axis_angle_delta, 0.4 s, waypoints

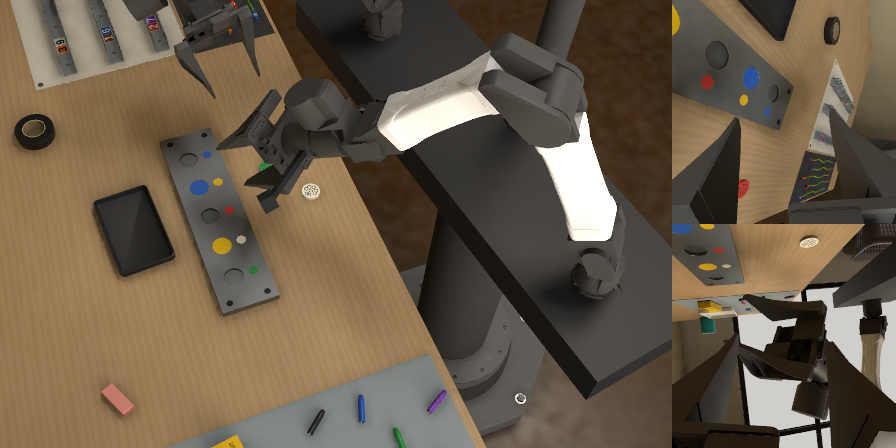R 385 -229 156, -4 88 -47, -98 6 19, 75. L 445 -106 118, 47 -69 -56, 32 -45 83, 75. Camera 771 685 1231, -30 -47 -83, -86 50 3

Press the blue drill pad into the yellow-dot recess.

done
